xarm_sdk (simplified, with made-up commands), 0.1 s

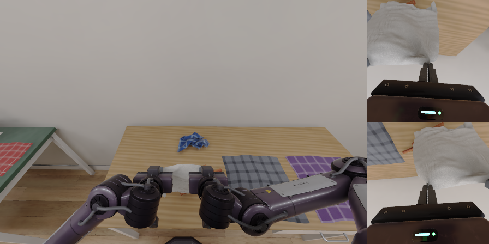R 366 -73 1145, 71 0 -71, 0 100 0, 2. L 367 88 1144, 71 0 -71, 0 100 0, 2. Base. Head 0 45. Camera 136 -1 1634, 70 0 -71, 0 -100 0
right.set_servo_cartesian([365.6, -73.3, 1144.9, 179.9, 45.1, 179.9])
right.set_gripper_position(16)
left.set_servo_cartesian([366.9, 87.5, 1143.8, 179.9, 45.1, -180.0])
left.set_gripper_position(15)
base.move(0.0, 0.0, 0.0)
head.move(-0.1, 45.0)

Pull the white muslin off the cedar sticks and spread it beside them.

right.set_servo_cartesian([366.4, -74.1, 1144.3, 179.8, 45.1, 179.8])
right.set_gripper_position(28)
left.set_servo_cartesian([368.1, 86.6, 1143.5, 179.9, 45.0, -180.0])
left.set_gripper_position(27)
base.move(-26.6, 50.2, 0.0)
head.move(0.0, 45.0)
